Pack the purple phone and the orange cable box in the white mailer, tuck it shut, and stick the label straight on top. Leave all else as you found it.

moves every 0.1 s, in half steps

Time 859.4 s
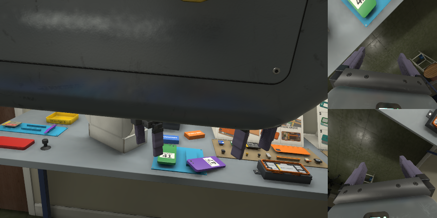C518 R559562371497600505585500552094e628479345 L495579399512599498555492417094e417489398

hold
R500494500 L500496500
R500482500e500482500 L500482500e500482500
R500468500e500466500 L500466500e500466500
R501456502e500458500 L500454503e500456500
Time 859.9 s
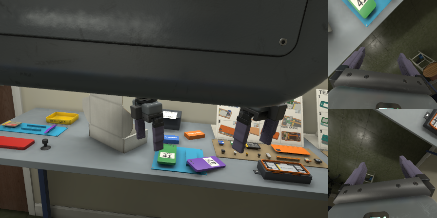C518 R559557371497600505585500552094e628475345 L495575399512599498555492417094e417485398

R500450500e500456500 L500452500e498454501
R499452498e500456500 L500454500e500456500
R500458500e500458500 L500456500e500458500
R500460500e500460500 L500460500e500460500
R500462500e500462500 L500464500e500462500
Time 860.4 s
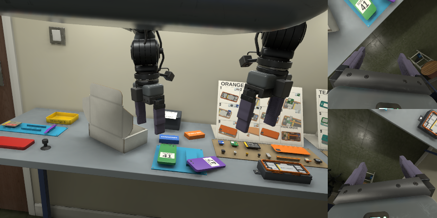C518 R559544371497600505585500552094e628463345 L495561399511599498555492417094e417473398

R500470500e500464500 L500470500e502466499
R500484500e498474501 L500482500e502476499
hold
hold
hold
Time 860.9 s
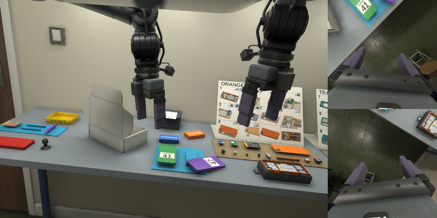C518 R559541370497600505585500552094e628458345 L495558399511599498555492417094e417468398

hold
R500498500501500502496 L497500500
R498502501502496506500 L482502503505496497500
R497508502503494515500 L463504506510490493500
R494516502508492526500 L437506507513486491500
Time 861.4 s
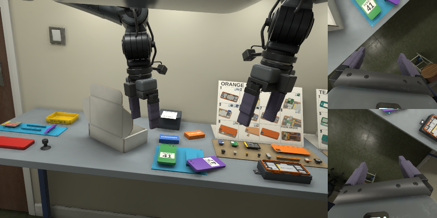C518 R558542371488599507583506555090e631458340 L489558400515599504559494419094e411468396

R494520502512488535500 L416508509516484489500
R494526502516490545500 L405510510521482488500
R493530505523494550500 L399510512521482488500
R495530506527500549500 L399510512518482487500
R497528509529508548500 L397510513518482487500
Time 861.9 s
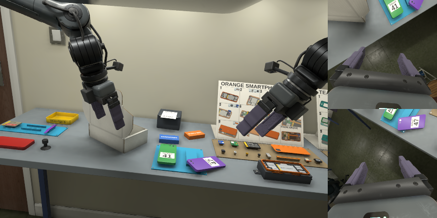C518 R557549372449582524573528562090e638456310 L462561403524594524572500430094e378469380

R500528510531518544500 L397510513521482488500
R502530510531526542500 L397510513520482486500e409484390
R505532511528536534500 L399510512518482487500
R508532511524544527500 L399506516520482486500
R511534509517550520500 L397508513520482486500
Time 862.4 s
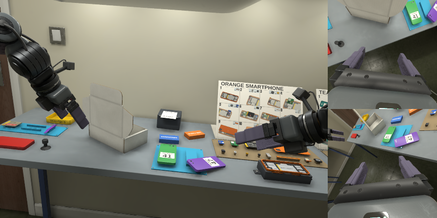C518 R558558375440554560580537547090e638460305 L433564407528584546583502444094e354466351

R513536508511554512500e490560541 L394508513521480488500
R515538507503556505500e485568545 L395506514521480488500
R516540506496556498500 L397506516521482488500
R517544503488556494500 L401506515521482488500
R516544501484554491500 L409504512521482488500
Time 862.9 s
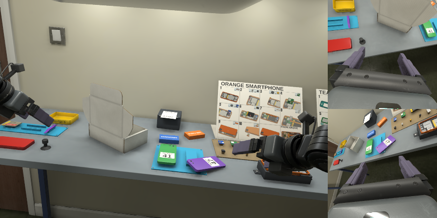C518 R563569377478556580593536500090e633477315 L404566411527571566592502460094e348460332

R516544499478552489500 L431504509516486489500
R517544496474550487500 L456502506511490492500
R514542495471548486500 L479500505
R513542494469546487500e462554536 L494500502502498499500
R511536492469540487500e468540534
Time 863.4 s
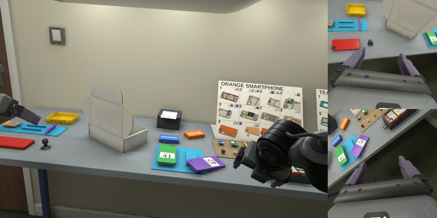C518 R568581376520575563586518452090e624494323 L396566412526564572594500466094e347460329

R508528494472532491500e477524523
R504520495478522493500
R505510497487514495500
R500504497493508497500
hold
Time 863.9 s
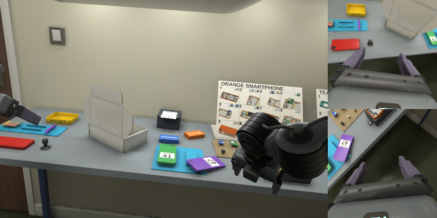C518 R569584375533581548578506437090e620498326 L396566412526564572594500466094e347460330

R500500500
hold
hold
hold
B504503497
B510509493
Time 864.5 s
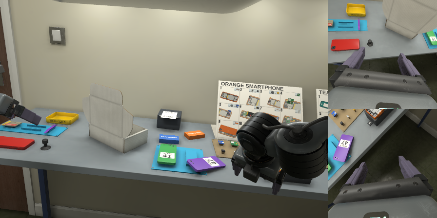C518 R569585375533582548577506437090e620498326 L396566412526564572594500466094e347460331

B517516488
L497498502 B524522482
B531527478
B536532474
B541536471
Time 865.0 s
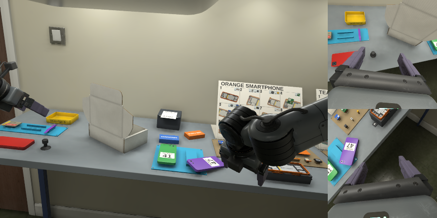C518 R563584385536581545572506431090e610498333 L393566435531564570591500459094e338460357

B545539468
B548541466
B550543464
B551544463
B551543464
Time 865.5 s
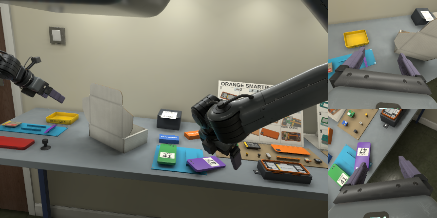C518 R554584402541581541564506423090e593498346 L392566472540564566586500449094e327460406

B549542465
B547540467
B543537469
B539534472
B534530475
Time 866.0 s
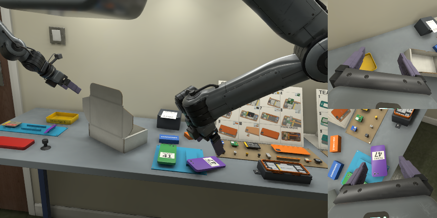C518 R547584423547581535552506415090e579498360 L396566515548564559578500437094e322460454

B528524480
B521519485
B514513489
R499500497 B507507494
hold
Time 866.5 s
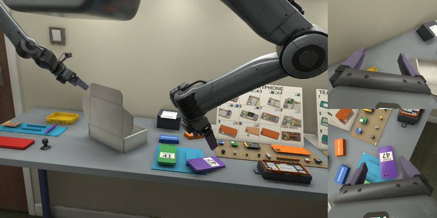C518 R545584432548581532548506412090e574498367 L399566532551564557574500433094e323460474

hold
hold
hold
hold
hold
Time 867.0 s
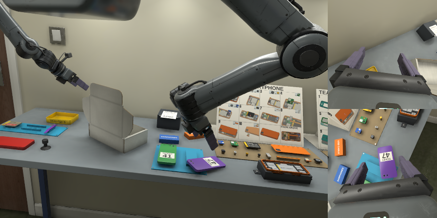C518 R545584431548581532548506412090e574498367 L399566531551564557574500433094e322460474

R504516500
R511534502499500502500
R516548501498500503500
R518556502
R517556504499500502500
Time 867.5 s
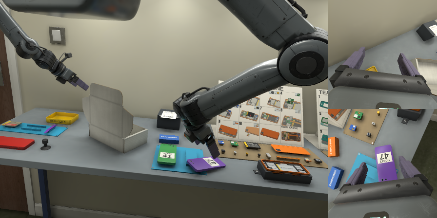C518 R548594432548582531547506412090e570501359 L399566531551564557574500433094e322460474

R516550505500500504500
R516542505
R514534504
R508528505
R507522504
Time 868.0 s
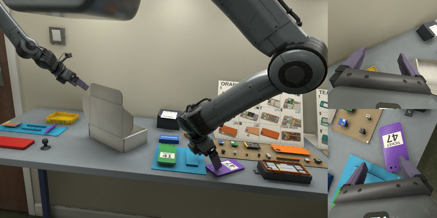C518 R552606433546583531547506412090e567505358 L399566531551564557574500433094e322460474

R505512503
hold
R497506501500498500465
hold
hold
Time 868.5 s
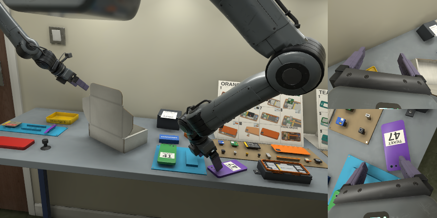C518 R553607434547583530548504412090e566506359 L399566531551564557574500433094e322460474

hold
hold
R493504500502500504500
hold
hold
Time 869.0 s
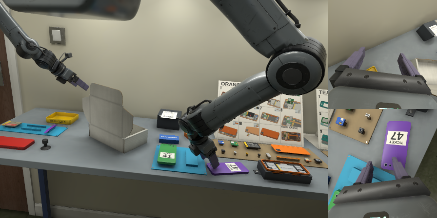C518 R553607434546583530548505412055e566506359 L399566531551564557574500433094e322460474

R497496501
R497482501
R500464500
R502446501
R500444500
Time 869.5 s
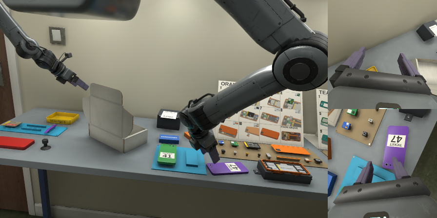C518 R553599434546583531548506412055e569502357 L399566531551564557574500433094e322460474

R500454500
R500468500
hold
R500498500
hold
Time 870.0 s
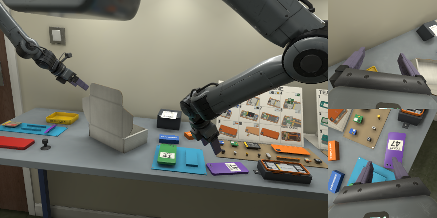C518 R553592434546583531548506412055e571499355 L399566531551564557574500433094e322460474

hold
R512508496499508497535
R524518492500514493500
R533524490499520490500
R538526489499524490500
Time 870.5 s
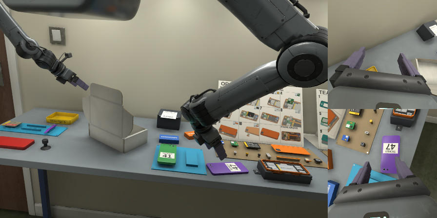C518 R558596432554581524537503407076e570501357 L399566531551564557574500433094e322460474

R541528488498524492500
R541528488498524492500
R535530489498520492500
R529530495499514494500
R524528499499508497500
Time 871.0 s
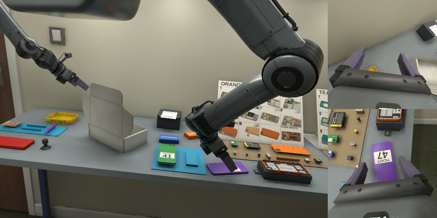C518 R568605429562577513520500402090e566507359 L399566531551564557574500433094e322460474

R517524499499504497500
R512522500
R509518501
R507510500
hold
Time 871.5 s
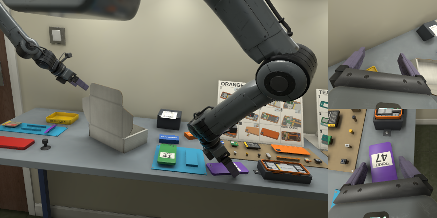C518 R571609429563577512519500402090e563510360 L399566531551564557574500433094e322460474

hold
R500500500500500500465
hold
hold
hold
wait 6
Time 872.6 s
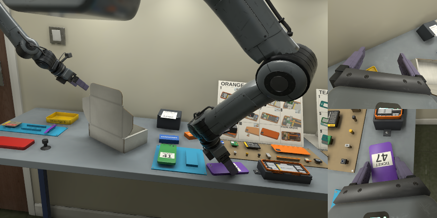C518 R571609429563577512519500402068e563510360 L399566531551564557574500433094e322460474

R500498500
R499486502
R499470502
R502454501
R503444499
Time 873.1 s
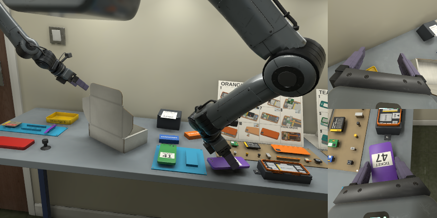C518 R571601430563577512519500402068e566507359 L399566531551564557574500433094e322460474

R502446501
R500458500
R498478499
hold
hold
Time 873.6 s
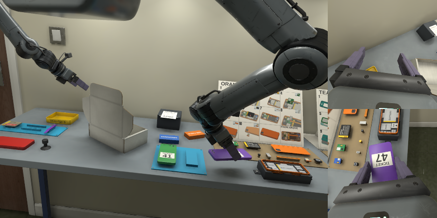C518 R571594429563577512519500402068e569502356 L399566531551564557574500433094e322460474

R490496508500490500500
R476492518500480500500
R459484533500470500500
R443480544500460500500e520484544
R435480556500454500500
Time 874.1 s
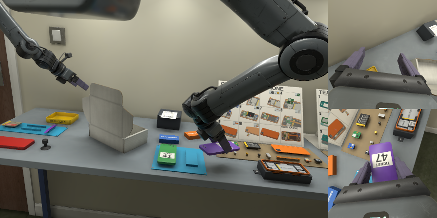C518 R560591438557577528545500410068e573499363 L399566531551564557574500433094e322460474

R431482563500450500500
R431484570500450500500
R430488572500452500500
R427490572502450501500
R427492572502450501500
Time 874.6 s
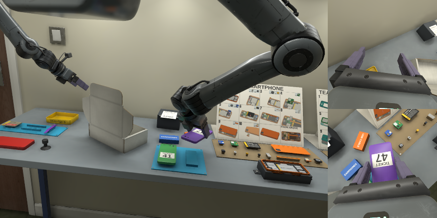C518 R543587455540576550578500438068e574498375 L399566531551564557574500433094e322460474

R425494568500452500500
R422496566499452502500
R416498560499450502500
R413498554500450500500
R407498545500450500500
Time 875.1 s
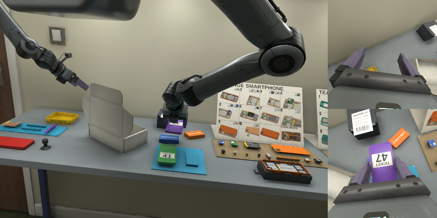C518 R517587474510577563599499485068e571500385 L399566531551564557574500433094e322460474

R401500539500452500500
R398500532499452502500
R396500526501450503500
R397498517502450501500
R394500510500452500500
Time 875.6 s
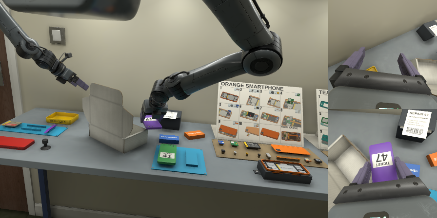C518 R488587481479576561594500533068e566503399 L399566531551564557574500433094e322460474

R393500507500452500500
R393502500500450500500
R394504494500450500500
R398508492500452500500
R418524490500460500500
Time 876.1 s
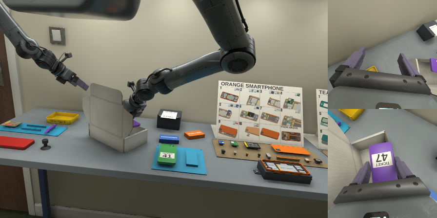C518 R459589481454576545569499572068e555505414 L399566531551564557574500433094e322460474

R442544491499468502500
R471556493499482502500
R492560497500494500500
R501546498
R503530499
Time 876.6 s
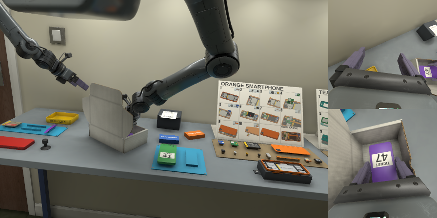C518 R454603479449576539560500580068e545509418 L399566531551564557574500433094e322460474

R502522501
R500522500
R500522500
R500518500500500500514
R500510500
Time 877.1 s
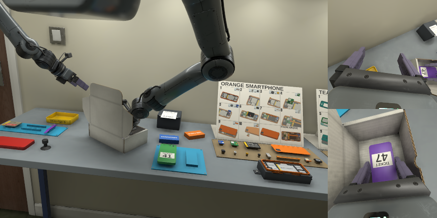C518 R453608480449576539560500580068e542512418 L399566531551564557574500433094e322460474

hold
hold
hold
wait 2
R500486496
R502466494
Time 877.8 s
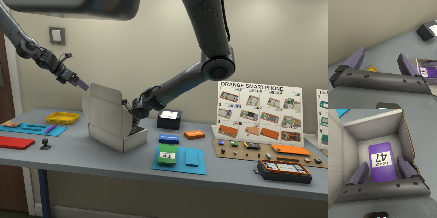C518 R454607479448576539560500580082e543511418 L399566531551564557574500433094e322460474

R507450497
R507442497500500500494
R507438497
R514440497500504500500
R539450506500520500500
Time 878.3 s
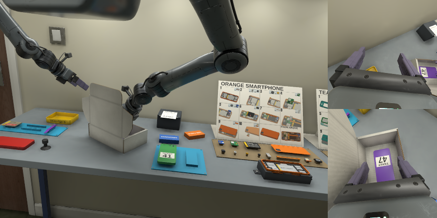C518 R456592479449576540562500579082e552505417 L399566531551564557574500433094e322460474

R565464513501536498500
R582478517503544499500
R589490521503546502500
R591498521503548499500
R590500520503548499500
